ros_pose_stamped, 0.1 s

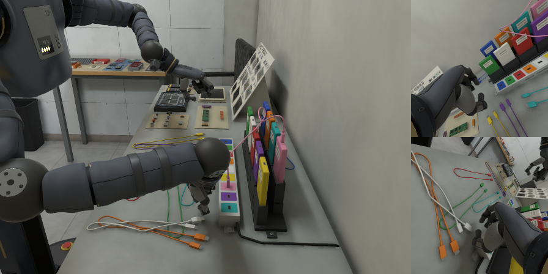R 504 -176 785, 15 6 -99, -39 92 0, 9, tips 18 30 106, 18 64 108, 6 43 74, -10 40 66, -21 39 60. L 485 226 913, 29 0 -96, -96 0 -29, 11, tips 18 -28 107, 17 -66 108, 7 -43 74, -10 -40 66, -21 -39 60. Base. Camera 536 -781 1265, -3 90 -44, 100 4 1
right_pose: {position: {x: 0.5043, y: -0.1758, z: 0.7851}, orientation: {x: -0.198, y: 0.977, z: 0.016, w: 0.081}}
right_gripper: {position: 0.0089}
right_thumb: {thumb_x: 0.0176, thumb_y: 0.0296, thumb_z: 0.1061}
right_index: {index_x: 0.0176, index_y: 0.0639, index_z: 0.1080}
right_middle: {middle_x: 0.0061, middle_y: 0.0432, middle_z: 0.0744}
right_ring: {ring_x: -0.0097, ring_y: 0.0401, ring_z: 0.0661}
right_little: {little_x: -0.0213, little_y: 0.0393, little_z: 0.0598}
left_pose: {position: {x: 0.4846, y: 0.2256, z: 0.9131}, orientation: {x: -0.700, y: 0.698, z: -0.103, w: 0.106}}
left_gripper: {position: 0.0113}
left_thumb: {thumb_x: 0.0176, thumb_y: -0.0284, thumb_z: 0.1066}
left_index: {index_x: 0.0174, index_y: -0.0660, index_z: 0.1076}
left_middle: {middle_x: 0.0066, middle_y: -0.0435, middle_z: 0.0740}
left_ring: {ring_x: -0.0101, ring_y: -0.0399, ring_z: 0.0660}
left_little: {little_x: -0.0215, little_y: -0.0387, little_z: 0.0599}
base: {forward: 0.0000, left: 0.0000, turn_left: 0.000}

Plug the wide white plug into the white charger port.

right_pose: {position: {x: 0.5036, y: -0.1746, z: 0.7606}, orientation: {x: -0.202, y: 0.975, z: 0.020, w: 0.087}}
right_thumb: {thumb_x: 0.0171, thumb_y: 0.0298, thumb_z: 0.1062}
right_index: {index_x: 0.0172, index_y: 0.0640, index_z: 0.1080}
right_middle: {middle_x: 0.0060, middle_y: 0.0432, middle_z: 0.0746}
right_little: {little_x: -0.0211, little_y: 0.0393, little_z: 0.0599}
left_pose: {position: {x: 0.4849, y: 0.2254, z: 0.9131}, orientation: {x: -0.701, y: 0.698, z: -0.103, w: 0.106}}
left_gripper: {position: 0.0116}
left_thumb: {thumb_x: 0.0174, thumb_y: -0.0275, thumb_z: 0.1066}
left_index: {index_x: 0.0176, index_y: -0.0661, index_z: 0.1075}
left_middle: {middle_x: 0.0066, middle_y: -0.0435, middle_z: 0.0742}
left_ring: {ring_x: -0.0102, ring_y: -0.0399, ring_z: 0.0659}
left_little: {little_x: -0.0216, little_y: -0.0387, little_z: 0.0597}
